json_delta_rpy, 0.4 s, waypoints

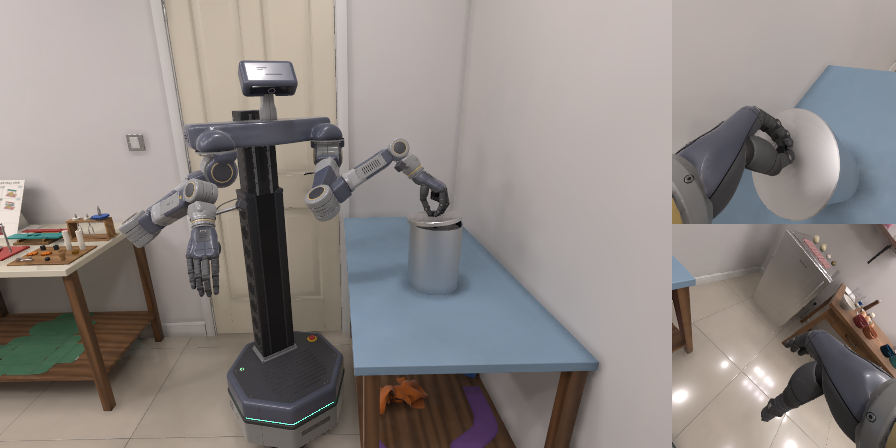R 373 -342 943, 0 0 -100, 94 -34 0, 96, tips 15 -12 123, 21 106 124, 4 106 125, -13 107 122, -28 104 102. L 499 344 1020, 7 3 -100, -83 -55 -8, 5, tips 16 -36 124, 23 -54 124, 6 -59 125, -10 -43 56, -22 -42 51. Base. Camera 1241 -540 1378, -78 53 -33, 56 82 -3

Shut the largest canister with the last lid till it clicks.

{"right": {"position": {"x": -0.2, "y": -0.2, "z": 0.0}, "rotation": {"roll": 0.0, "pitch": 0.1, "yaw": 0.0}, "thumb": {"thumb_x": -0.1, "thumb_y": 0.0, "thumb_z": 0.0}}, "left": {"position": {"x": 6.5, "y": 3.7, "z": -2.2}, "grip": 0.00, "thumb": {"thumb_x": -2.0, "thumb_y": -2.1, "thumb_z": -1.0}, "index": {"index_x": 0.0, "index_y": -2.0, "index_z": 0.0}, "middle": {"middle_x": -0.1, "middle_y": 4.0, "middle_z": -2.0}, "ring": {"ring_x": -0.3, "ring_y": 0.5, "ring_z": -0.2}, "little": {"little_x": 0.7, "little_y": 0.9, "little_z": 0.5}}, "base": {"forward": 0.1, "left": -0.1, "turn_left": 0.0}}
